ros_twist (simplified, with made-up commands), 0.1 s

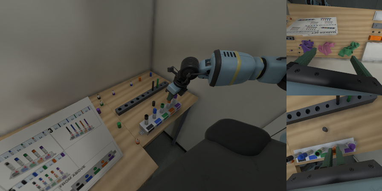R 476 -391 115, 26 4 -96, 17 -98 0, 12. L 464 374 491, 0 0 -100, 0 100 0, 110. Base. Head -31 42. Camera 182 -42 524, 63 -38 -67, -51 -86 0

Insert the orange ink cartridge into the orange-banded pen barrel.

right_twist: {linear: {x: 0.000, y: 0.000, z: 0.000}, angular: {x: 0.00, y: -0.01, z: -0.04}}
right_gripper: {position: 0.000}
left_twist: {linear: {x: 0.000, y: 0.000, z: 0.000}, angular: {x: 0.00, y: 0.00, z: 0.00}}
left_gripper: {position: 0.110}
cmd_vel: {linear: {x: 0.000, y: 0.000}, angular: {z: 0.00}}
head: {pan: 0.00, tilt: 0.00}
